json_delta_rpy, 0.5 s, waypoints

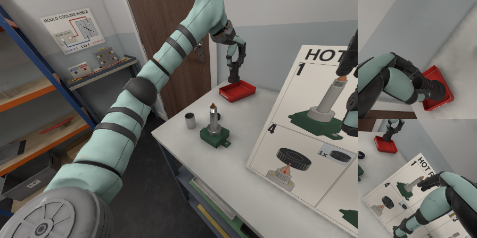R 405 18 283, 0 0 -100, 100 0 0, 81, tips 13 -10 103, 18 89 104, 3 90 105. L 713 245 165, -2 -1 -100, -94 35 1, 23, tips 13 -21 104, 17 -56 105, 4 -56 105. Base. Head 41 27. Camera 227 61 375, 50 58 -64, 62 -76 -20

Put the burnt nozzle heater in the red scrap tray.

{"right": {"position": {"x": -0.2, "y": -0.4, "z": 0.1}}, "left": {"position": {"x": 72.9, "y": 8.8, "z": -48.3}, "rotation": {"roll": 0.6, "pitch": -1.0, "yaw": 9.6}, "grip": 0.09, "thumb": {"thumb_x": 1.5, "thumb_y": -18.3, "thumb_z": -5.1}, "index": {"index_x": -0.7, "index_y": 13.0, "index_z": -4.0}, "middle": {"middle_x": 0.4, "middle_y": 5.9, "middle_z": -2.1}}, "base": {"forward": 0.2, "left": 0.1, "turn_left": 0.0}}
